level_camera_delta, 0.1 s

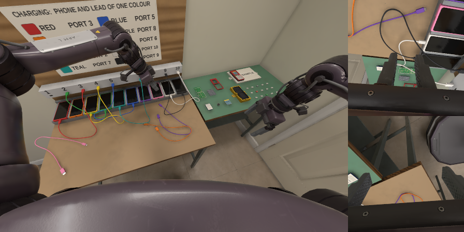R 357 461 283, -25 97 3, -12 0 -99, 110. L -102 425 490, 36 92 15, -36 -1 93, 27. Base. Head 0 55. Camera 638, 0 82 57, 100 0 0

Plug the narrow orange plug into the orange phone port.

R500500500 L509497470499538500500 B500500500
